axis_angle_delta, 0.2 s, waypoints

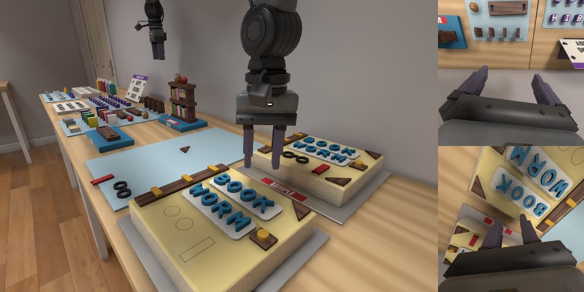R 337 -531 105, 0 0 -100, -81 59 0, 39. L 429 405 267, 0 0 -100, 0 100 0, 94. Base. Camera 89 -811 287, 45 80 -39, 87 -50 -1

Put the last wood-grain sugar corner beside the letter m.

right position: -0.3 5.2 -0.3; rotation: 0.70 -0.06 -0.71 0.7
left position: 0.0 0.0 0.0
base: 0.0 0.0 0.0
